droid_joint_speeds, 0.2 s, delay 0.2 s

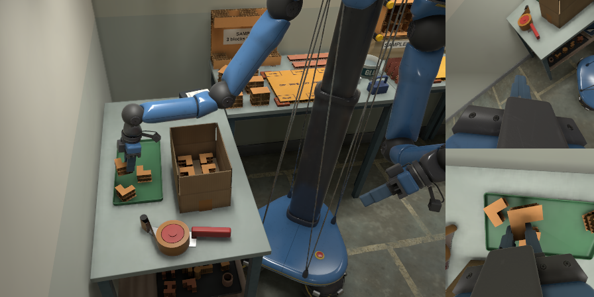R joints 43 28 67 0 -84 -3, 493 -601 102, 14 -13 -98, -64 -77 1, 23. L joints 19 12 122 54 -112 -93, 506 188 337, 36 -67 -65, -85 5 -52, 0. Torso joints 789. Base. Camera 1234 98 1048, -69 -30 -66, -43 90 3

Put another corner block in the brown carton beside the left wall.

[-0.12, -0.16, 0.73, 0.10, -0.45, -0.57, 0.78, 0.01, 0.00, 0.01, 0.01, 0.00, 0.00, 1.00, 0.000, 0.000, 0.000, 0.00]
